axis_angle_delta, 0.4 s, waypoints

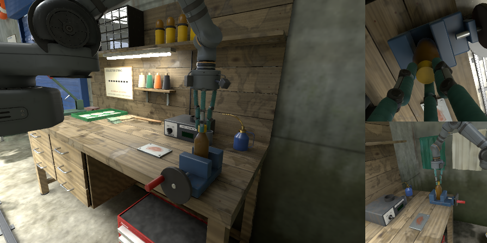R 522 -241 202, 0 0 -100, -92 -38 0, 30. Camera -10 -514 372, 80 54 -25, 57 -82 3

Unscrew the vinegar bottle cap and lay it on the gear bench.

position: 0.1 0.1 2.3; rotation: -0.03 0.01 1.00 13.7; gripper: 0.1
